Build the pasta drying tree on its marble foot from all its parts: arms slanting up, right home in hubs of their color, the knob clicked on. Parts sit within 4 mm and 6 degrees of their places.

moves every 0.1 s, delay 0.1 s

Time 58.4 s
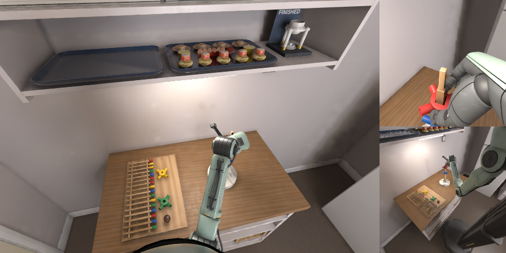C543 R550660387487585551594494534022t519527648i520582650m508554576r486551568e508664276 E489543

hold
hold
R500500501
R500501502498500501500
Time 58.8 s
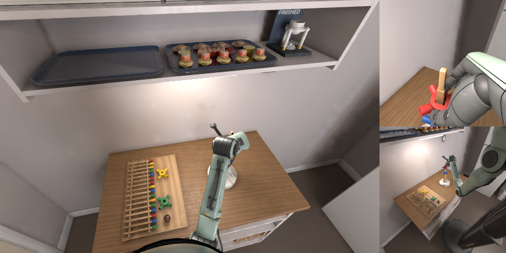C543 R550659387487585551594493534022t519527648i520582650m508554576r486551568e509664277 E489543

R501504502494500503500
R501508502493500503500
R501512502496500502500
R500515501
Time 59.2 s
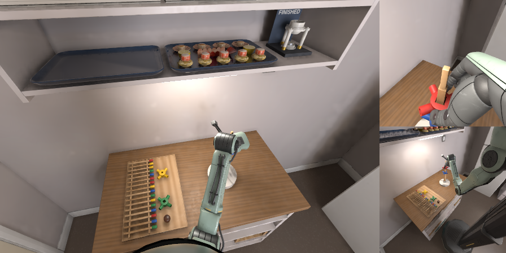C543 R550663387484588544594500535022t519527648i520582650m508554576r486551568e510662280 E489543

R500517500
R500516499
R500510499
R500506500t501506499i501494499
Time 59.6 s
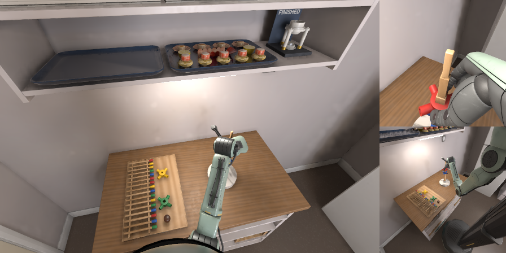C543 R550670387484588544594500535022t519527648i520582650m508554576r486551568e509663277 E489543

Rt500501500i500499500
R499501500t500499500i500501500
hold
Rt500499500i500501500
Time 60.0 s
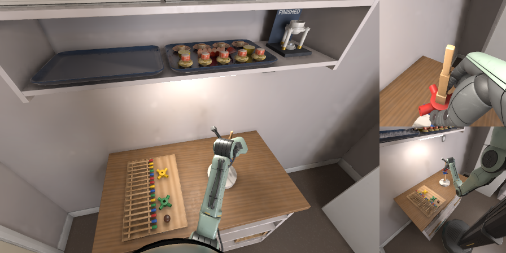C543 R550670388484588544594500535024t519526648i520584650m508554576r486551568e509664277 E489543

Rt500499500
Rt500496500i500504500
Rt500494500i500507500m500499506r500498505
Rt500496500m500499507r500499506
R501498499m500500507r500499506
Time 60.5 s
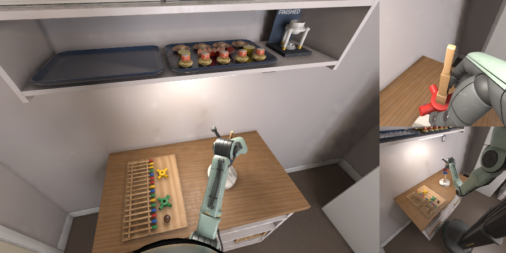C543 R550670388484588544594500535031t519521648i520590650m508553579r487550570e509664276 E489543

R502492496m500500507r500499506
R503485492m500499506r500499506
R503479489r500499504
R502479483499498500500m500500502
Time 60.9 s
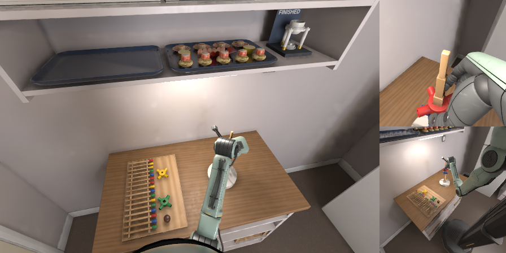C543 R551666385484588544594500535033t519520648i520592650m508553588r487549578e510663277 E489543

R496485471497493501500r500500501
R487495461496488502500m500500501
R474509458495481503500
R462520463495476504500
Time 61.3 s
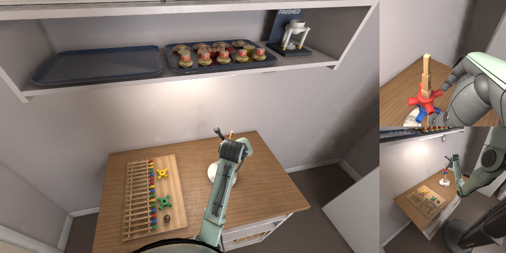C543 R547661371477590538588503547033t519521648i520592650m508553589r487549580e509666268 E489543

R453528476496474505500
R449533487497473506500
R448535492499473506500
R448536494500473507500
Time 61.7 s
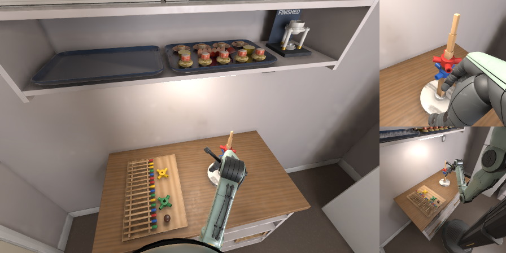C543 R528672361461589523567510574032t519520648i520592650m508552589r487549580e505669259 E489543

R449537492501473508500
R449538490502474508500
R449537490503476509500
R449538489504476509500
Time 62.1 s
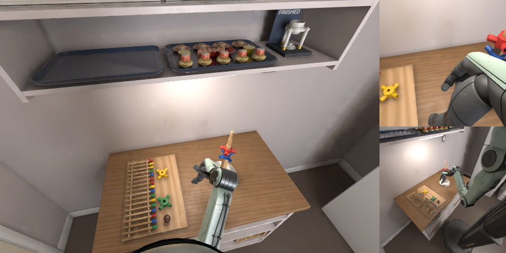C543 R505688357447585505531514594032t519521648i520592650m508552589r487549580e501671250 E489543

R450537488505477509500
R450535486506479509500
R453533485506481509500
R458531486505483508500
